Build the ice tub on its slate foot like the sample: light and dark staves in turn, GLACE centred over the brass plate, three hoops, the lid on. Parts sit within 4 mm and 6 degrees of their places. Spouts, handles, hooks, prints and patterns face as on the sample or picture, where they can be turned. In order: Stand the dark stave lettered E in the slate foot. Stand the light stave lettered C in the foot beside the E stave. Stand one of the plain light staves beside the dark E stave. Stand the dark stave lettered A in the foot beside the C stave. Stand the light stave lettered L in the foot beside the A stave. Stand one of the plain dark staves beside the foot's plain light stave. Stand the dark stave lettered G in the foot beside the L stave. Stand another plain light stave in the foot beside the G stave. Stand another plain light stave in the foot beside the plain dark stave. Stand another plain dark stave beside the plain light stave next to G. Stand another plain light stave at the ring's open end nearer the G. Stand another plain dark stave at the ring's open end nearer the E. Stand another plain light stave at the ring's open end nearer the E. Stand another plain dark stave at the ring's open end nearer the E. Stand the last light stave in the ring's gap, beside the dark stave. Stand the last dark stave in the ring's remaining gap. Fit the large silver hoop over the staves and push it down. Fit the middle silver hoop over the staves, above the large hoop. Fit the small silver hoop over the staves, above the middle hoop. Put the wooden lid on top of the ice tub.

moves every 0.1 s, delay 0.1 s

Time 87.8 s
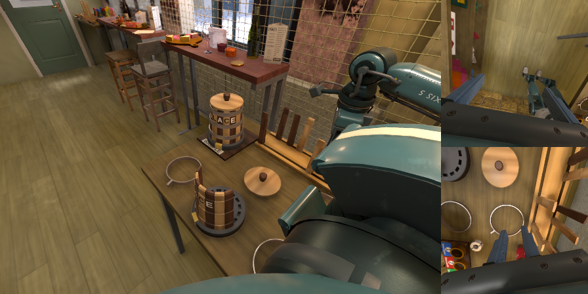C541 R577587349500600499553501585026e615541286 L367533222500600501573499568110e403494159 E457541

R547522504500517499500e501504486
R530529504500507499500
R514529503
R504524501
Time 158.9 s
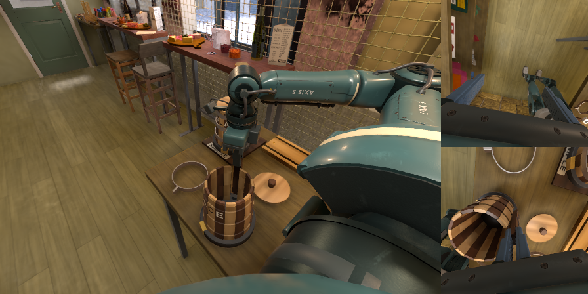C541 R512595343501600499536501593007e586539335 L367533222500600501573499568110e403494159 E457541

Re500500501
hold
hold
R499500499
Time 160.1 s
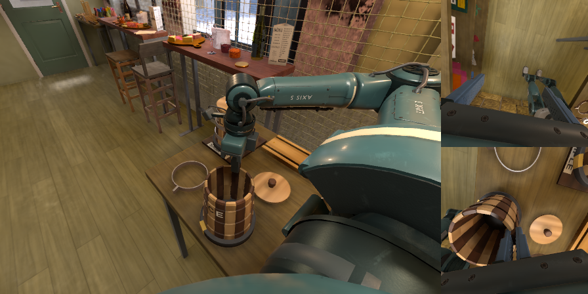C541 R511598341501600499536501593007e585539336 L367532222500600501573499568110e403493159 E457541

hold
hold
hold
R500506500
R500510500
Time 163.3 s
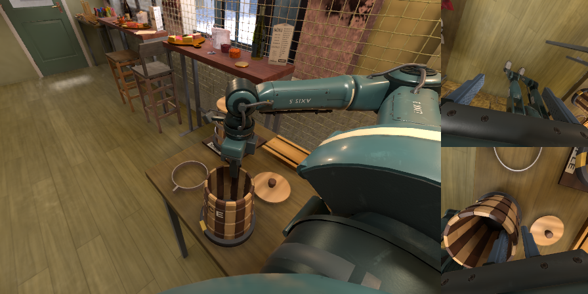C541 R511600341501600499536500593026e585540336 L380573221515598513551481584110e397533144 E457541

L535519540503507500500e481528527
L536513540503509502500e481520530
L538509537503510504500e482515534
L537505532503510505500e484510534
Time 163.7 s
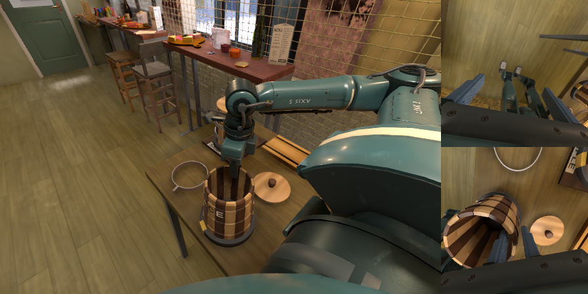C541 R511600341501600499536500593026e585540336 L396580238515598515561479576110e389546155 E457541

L535503527503510506500e486504534
L532501523502509506500e487500533
L528500519502508506500e489497530
L524500514502508506500e492495527
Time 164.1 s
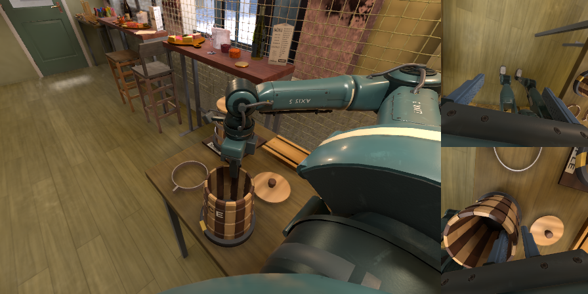C541 R511600341501600499536500593026e585540336 L410581250508598516573483567110e382549170 E457541

L520500510502507505500e494495521
L516499507501505504500e495493517
L512500505501504503500e497493513
L507500503501503502500
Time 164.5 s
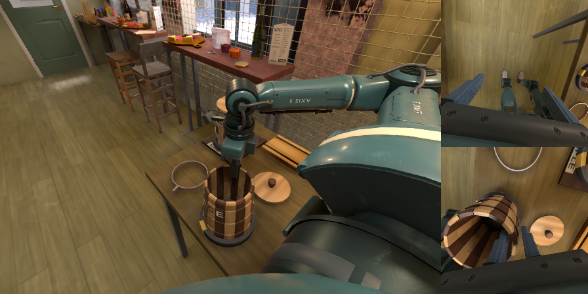C541 R511600341501600499535500593026e585540336 L418581254502598518580488559110e379546181 E457541

L503500501
hold
hold
R500487500
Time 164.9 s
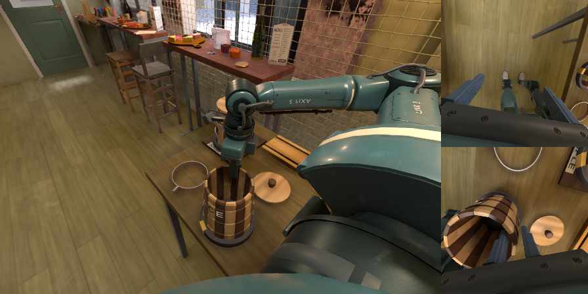C541 R511600341501600499536500593026e585540336 L420581254501598518581488558110e379545183 E457541

R500472500
R500456500
R501448500501500501500
R501454500
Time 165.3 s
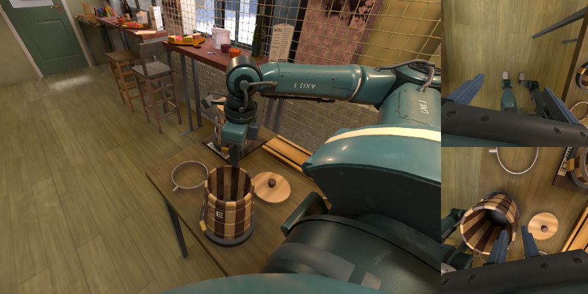C541 R511586342500600500536500593026e585538336 L420581254501598518581488558110e379545183 E457541

R501469500
R500484500
hold
hold
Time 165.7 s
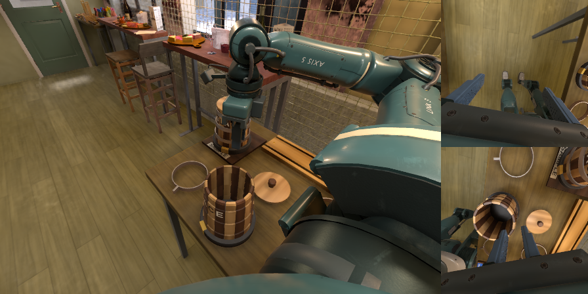C541 R511575342500600500536500593026e584536336 L420581254501598518581488558110e379545182 E457541

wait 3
B501502496
B503505490
B505509483
B508512476
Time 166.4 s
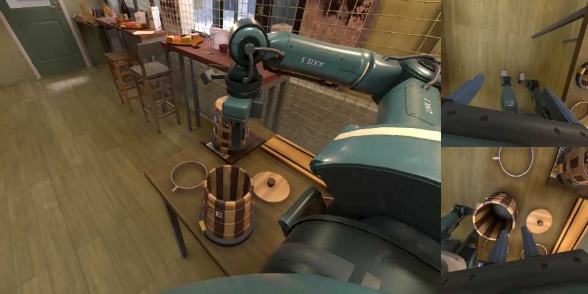C541 R511575342500600500536500593026e584536336 L419581254501598518581488558110e379545182 E457541

B510515469
B512519462
B514522456
B516524450
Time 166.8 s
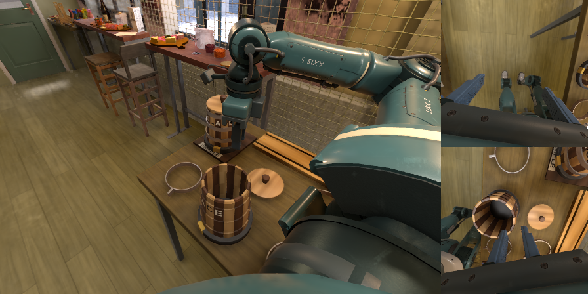C541 R511575342500600500536500593026e584536336 L419581254501598518581488558110e379545182 E457541

B518526446
B520529440
B521532435
B523533432
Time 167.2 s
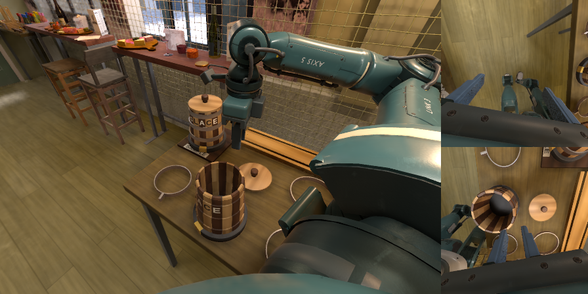C541 R511575342500600500536500593026e584536336 L419581254501598518581488558110e379545182 E457541

B524535429
B525535427
B525536424
B526537422
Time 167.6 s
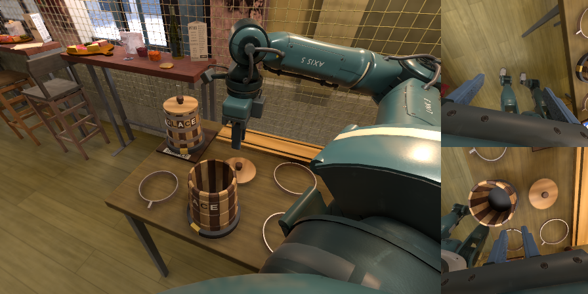C541 R511575342500600500536500593026e584536336 L420581254501598518581488558110e379545183 E457541

B526537423
B527538422
B526537424
B525536425
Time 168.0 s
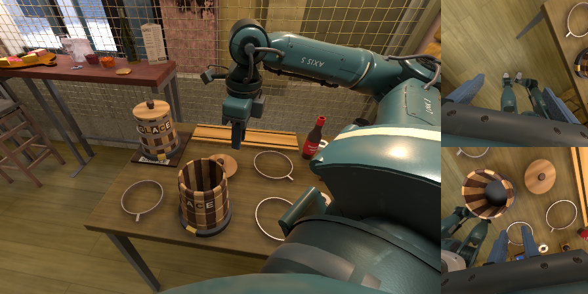C541 R511575342500600500536500593026e584536336 L420581254501598518581488558110e379545183 E457541

B524535426
R500500500 B524534428
B523533432
B521532436
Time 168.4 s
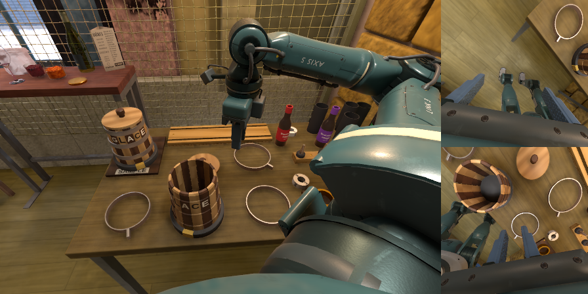C541 R511575342500600500536500593026e584536336 L420581254501598518581488558110e379545183 E457541

B519529440
B518526446
B517524450
B514522456
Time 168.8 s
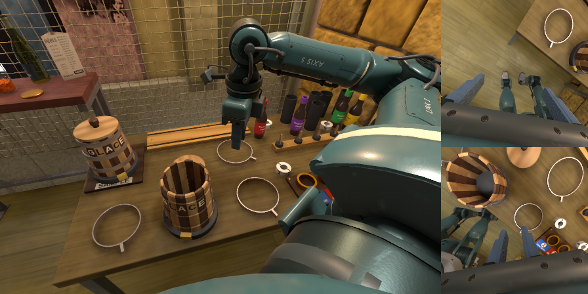C541 R511575342500600500536500593026e584536337 L420581254501598518581488558110e379545183 E457541

B512519462
L501500500500500501500 B510515469
B508512476
B505508483
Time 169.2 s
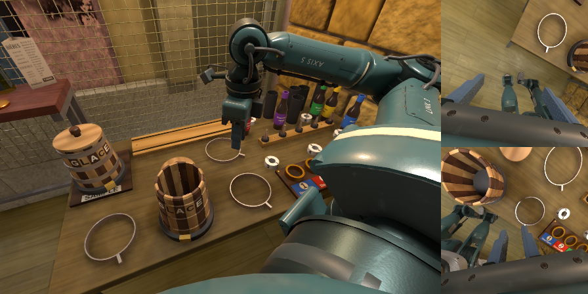C541 R511575342500600500536500593026e584536337 L420581254501598518581489558110e379545183 E457541

B503505490
hold
hold
R501505508500508501506
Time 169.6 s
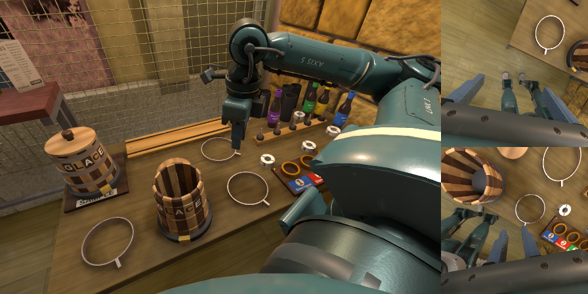C541 R511575341500600500536500593026e584536336 L420581254501598518581489558110e379545183 E457541

R503509516500517502500
R504513524500526504500
R504516529501534505500
R504516529500538505500
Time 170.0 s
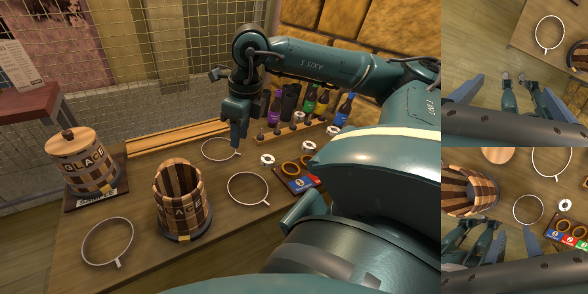C541 R512578348497600500556501583032e586537335 L420581254501598518581489558110e379545183 E457541

R504515528499540505500
R504514526499539506500
R504514525498539506500
R504514525497540507500
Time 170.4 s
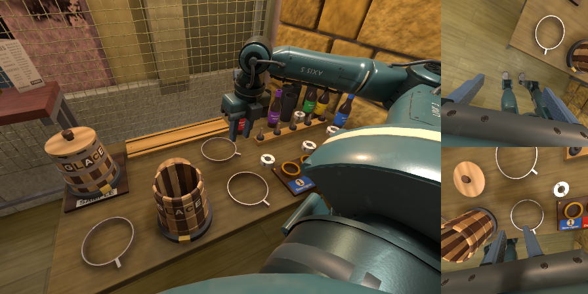C541 R514585359491600503592507539032e589538333 L420581254501598518581489558110e379545183 E457541

R503513523497538507500
R503512523496539507500
R503512523496539507500
R503512523495539508500
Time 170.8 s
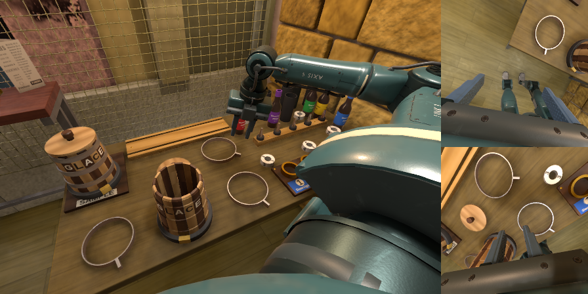C541 R515591370484599506597517482032e590538331 L420581254501598518581489558110e379545183 E457541

R503513523494539508500
R503513522493538508500
R503514523492538508500
R503514523492538509500
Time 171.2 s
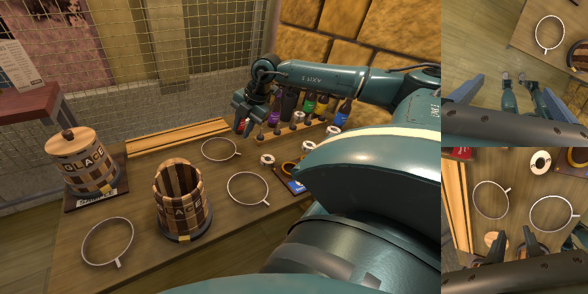C541 R517596380477597509569522431032e590539332 L420581254501598518581489558110e379545183 E457541

R503516522492538509500
R503518523491538509500
R503521523490538509500
R503525522489537509500
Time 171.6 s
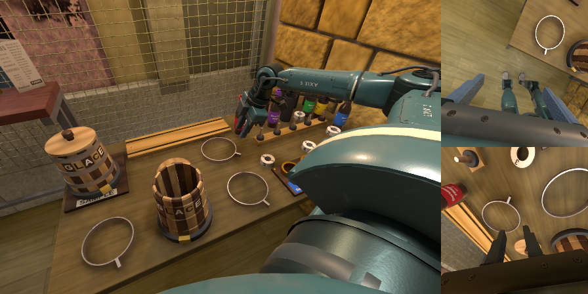C541 R518603390471595512517517403032e589540333 L420581254501598518581489558110e379545183 E457541

R502531520489534510500e491504508
R501541513492525507500e490504508
R500548506496515504500
R500542502498506502500
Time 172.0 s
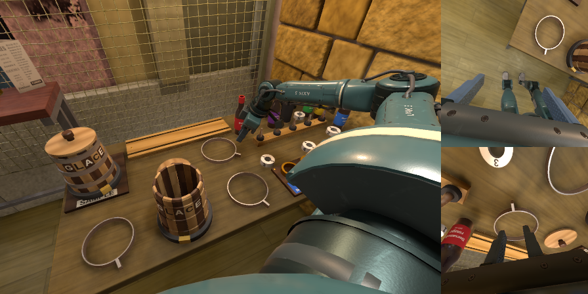C541 R519618398465593513468501405032e584543336 L420582254501598518581489558110e379545183 E457541

R500531500
R500515500
R500505499
hold
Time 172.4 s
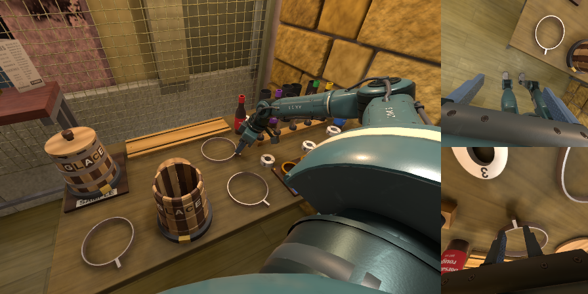C541 R519631398464592513463499407032e580546338 L420581254501598518581489558110e379545183 E457541

hold
R500507499501500499500
R500515497
R500519497
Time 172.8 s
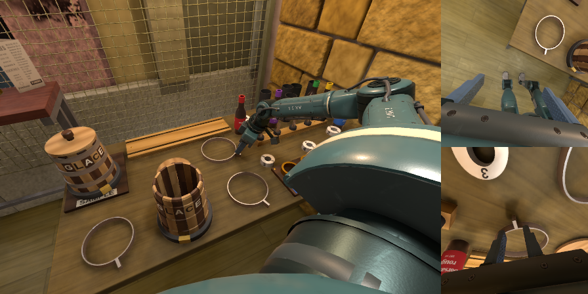C541 R519632398464592514463500407032e580546339 L420581254501598518581489558110e379545183 E457541

R500516500
R500510500
hold
hold
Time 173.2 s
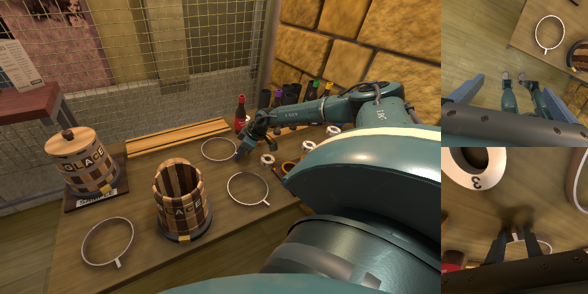C541 R519638397465593514463500407032e578548339 L420581254501598518581489558110e379545183 E457541

hold
R500500500500500500468
hold
hold
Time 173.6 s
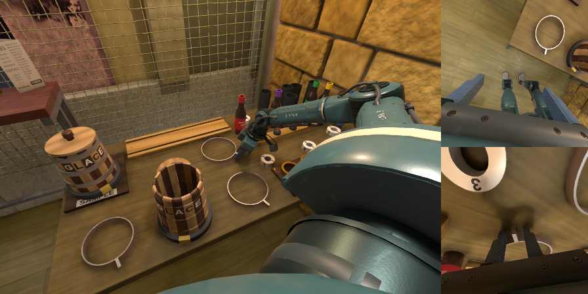C541 R520638397465593514463500407027e579548339 L420581254501598518581489558110e379545183 E457541

hold
hold
hold
hold
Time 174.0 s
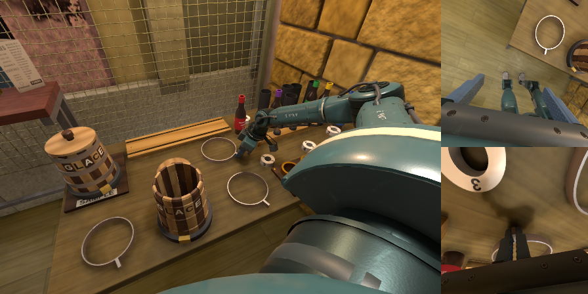C541 R520638397465593514463500407007e579548339 L420581254501598518581489558110e379545183 E457541

hold
R500495501
R500485501
R499471501500498500500
R499457500500493501500
R498448500500484501500
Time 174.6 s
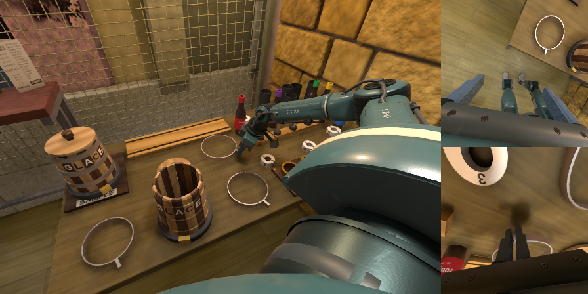C541 R520633397466593514464500407007e580546338 L420581254501598518581489558110e379545183 E457541

R498445500500475500500
R495447500501469500500
R491450501501466500500
R487454500500465499500
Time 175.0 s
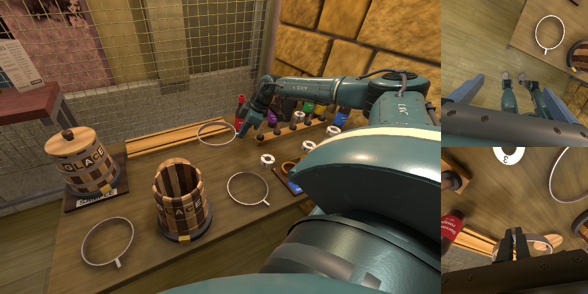C541 R519610397463593501496500400007e582542338 L420581254501598518581489558110e379545183 E457541

R484458499500465499500
R479463495501465500500 L503502503500501500460
R475469490501465500500e469491515 L510506508501502500460
R472476484500466499500 L518511514502505501460
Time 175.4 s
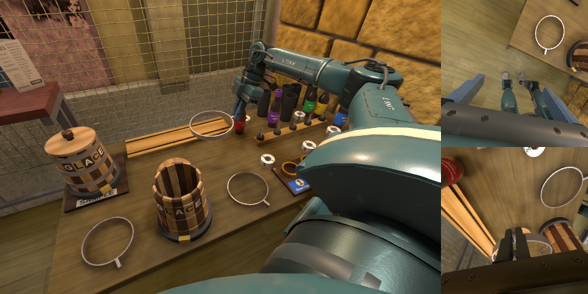C541 R512592397468593483548500412007e571541344 L420582255501598518581489557107e379545184 E457541

R468482479500466499500 L527515521504508502460
R465490473501466499500 L533519526505510502460
R461495467501465500500 L536520529505512502460
R461498463500467500500 L536520530506513503460
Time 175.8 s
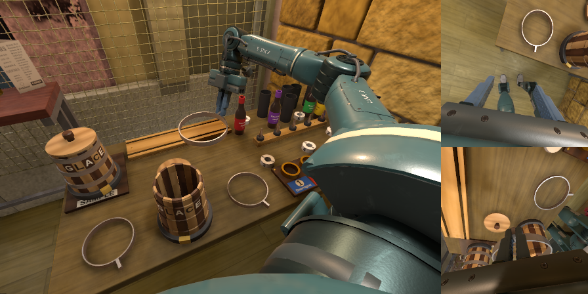C541 R499585388482594471585500447007e558539348 L431589263500597523587489548071e379551198 E457541

R462498461500470500500 L535520529506514503460
R464499458500472500500 L536520529507514504460
R465499455500474500500e475497502 L537520529507514504460
R470505455500480500500 L536520529507514504465e520512540
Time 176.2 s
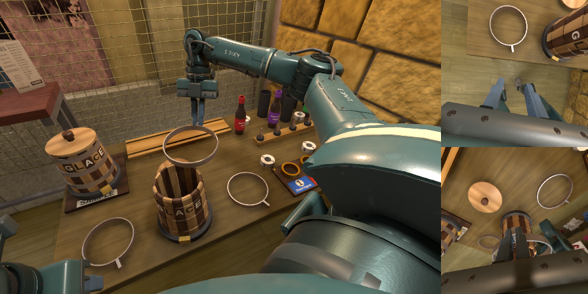C541 R482584371498594467600499491007e547539351 L446598276501595531595490528035e384559218 E457541

R477515456500489500500 L535520529506514505500e521509538
R486530466499495500500 L536520530506513505500e525510537
R494542485 L536520530506511504500e526511533
R498545496 L532520531505509504500
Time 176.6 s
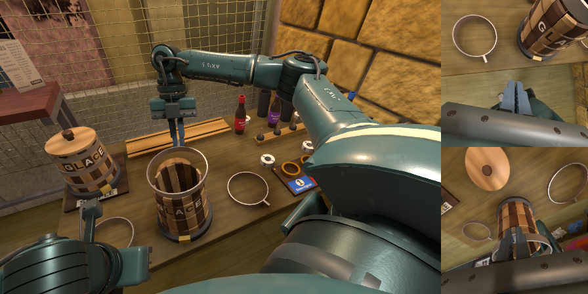C541 R472590354505595468599499512007e541540351 L462606289501592539600496508000e393563235 E457541

R500536500 L524518534503507503500
R500525500 L514513531502504501500
R500518500 L506508524
R500512500 L501505515
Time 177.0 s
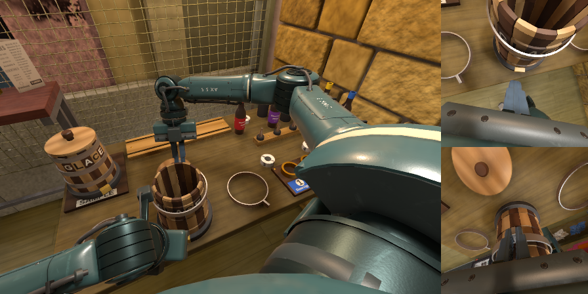C541 R471606352505594467599499512007e540546351 L472613302501590543600500497000e403567246 E457541

L500502506500500500500
hold
R500499500 L499499500
R500499500499500500500
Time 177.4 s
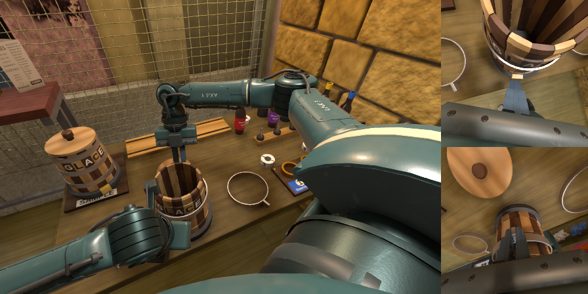C541 R471610352505594467599499512007e540547350 L473614306501590543600500497000e405567247 E457541

hold
hold
R501501498499500500500
R502503496498501499500
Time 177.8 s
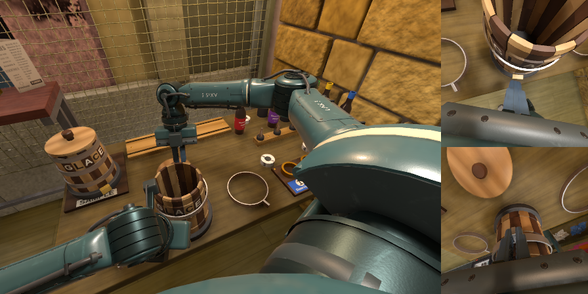C541 R471610352505594467599499512007e540547350 L473614306501590543600500497000e405567247 E457541

R502504497
R501504499
R500504500
R500504501
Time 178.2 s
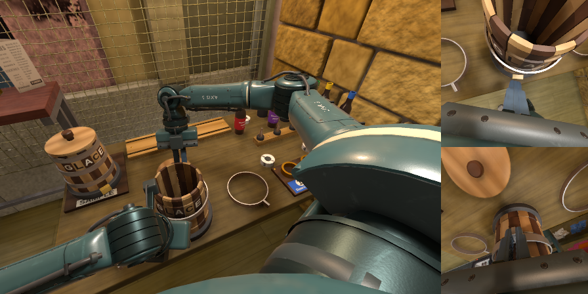C541 R472611351505594466599499511007e540548350 L473614306501590543600500497000e405567247 E457541

R500506501498500500500
R500508501497500500500
R499505500
hold
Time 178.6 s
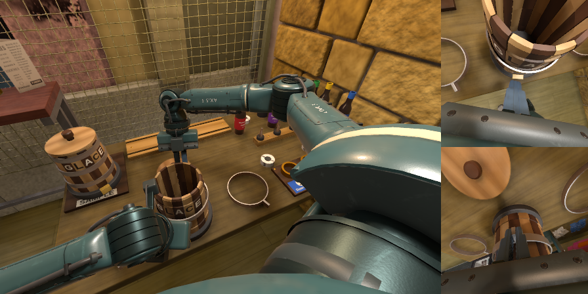C541 R472614352505593463599499511007e540550350 L473614306501590543600500497000e405567247 E457541

R500500499
hold
R500501500
R500504499 L501500501501501501500
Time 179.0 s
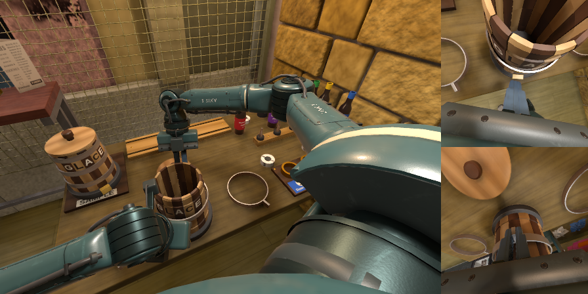C541 R472614352505593463599499511007e539550350 L473614306501590543600500497000e405567247 E457541

R499507499 L502499503
R499511498 L502499506
R500514498 L501500508
R500512500 L500502508
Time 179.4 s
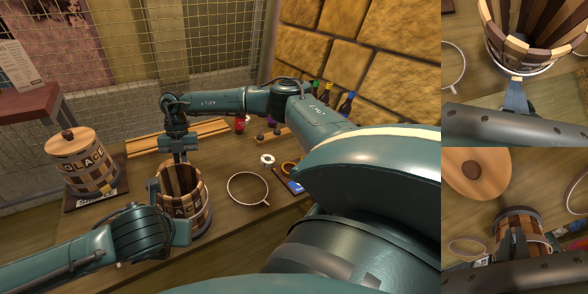C541 R472617351506593463599499512007e539551350 L473614308501590544600501496000e406567248 E457541

R500509500499500500500 L500505508
R500508500499500500500 L500510505
R500508500 L500513502
R500509500 L500512500
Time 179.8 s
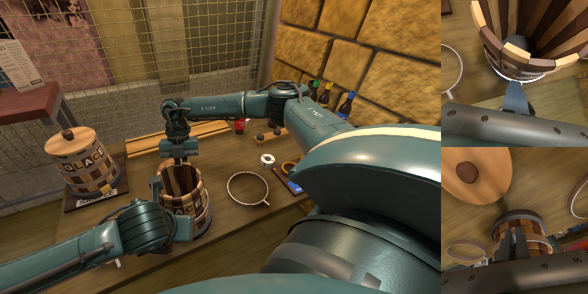C541 R472621352505592462599499511007e538553350 L473617311501590544600501496000e407568248 E457541

R500510500 L500511500
R500512500 L500512500
R501514500 L500512500e501502500
R501513500498501499500 L500510500
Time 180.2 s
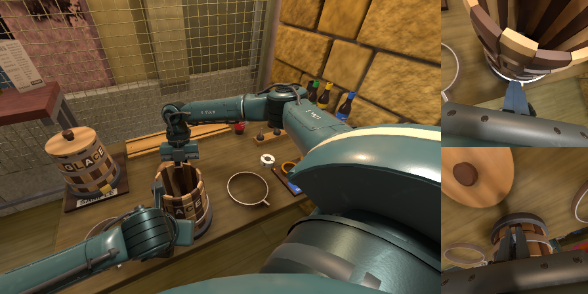C541 R472624352505593463599499512007e538554350 L473621311501589545600501496000e408570248 E457541

R501511500498501499500 L500508500
hold
hold
R501505500 L500503500
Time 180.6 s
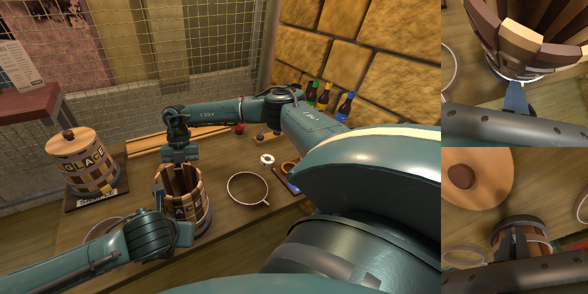C541 R472626352506592462599499512007e536555350 L473622311501589545600501496000e408570248 E457541

R501504500 L500501500
R501503500
hold
hold
R501503500499500500521
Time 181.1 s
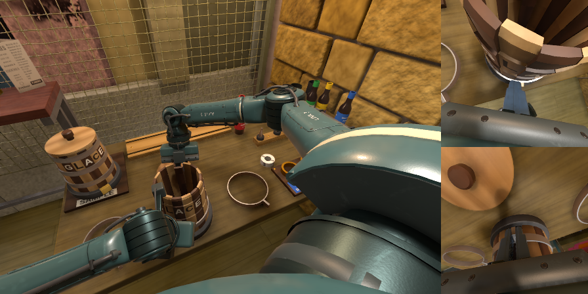C541 R472626352506592462599499512007e537555349 L473622311501589545600501496000e408570248 E457541

hold
hold
hold
hold
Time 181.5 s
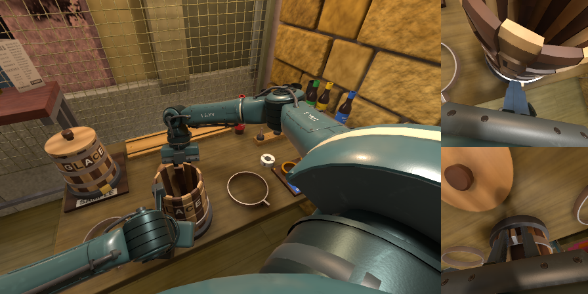C541 R472627352506592461599499512028e537556349 L473622311501590544600501496000e408570248 E457541

hold
R500494501
R499484502
R499469504
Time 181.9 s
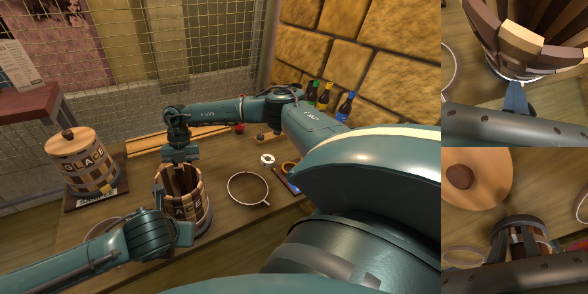C541 R472625352506592461599499512028e537555349 L473622311501590544600501496000e408570248 E457541

R500455505
R500445506501500500500
R500442507503500500500
R500444501509500501472
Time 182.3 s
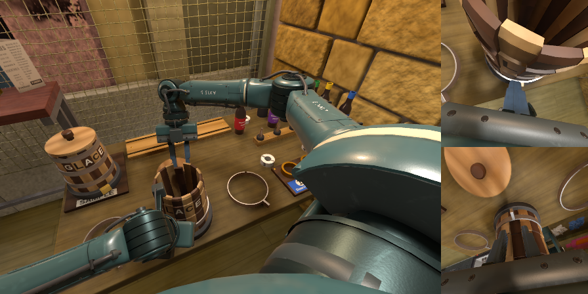C541 R472605354505592462599499511028e539548350 L473622311501590544600501496000e408570248 E457541

R501449491518500502500e516471501
R503464476523499503500e520474499
R504486460524499503500e516486499
R505508458517500502500e507498499
